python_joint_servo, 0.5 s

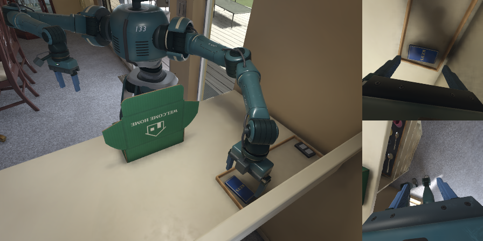R joints 109 53 -99 130 -82 85 -102, 355 -174 143, 9 2 -100, -3 -100 -3, 70. L joints 101 58 -116 44 -74 83 -51, 507 585 75, -1 0 -100, 56 83 0, 107. Torso joints 397. Base. Camera 930 511 646, -71 -23 -66, -33 94 3
right.servo_j([1.905, 0.925, -1.721, 2.262, -1.424, 1.490, -1.786])
right.gripper.move(0.070)
left.servo_j([1.759, 1.008, -2.033, 0.762, -1.285, 1.445, -0.883])
left.gripper.move(0.107)
torso.move(0.397)
base.move(0.000, 0.000, 0.000)

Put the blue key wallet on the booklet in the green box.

right.servo_j([1.905, 0.924, -1.721, 2.262, -1.424, 1.491, -1.786])
left.servo_j([1.654, 0.995, -2.090, 0.748, -1.206, 1.314, -0.918])
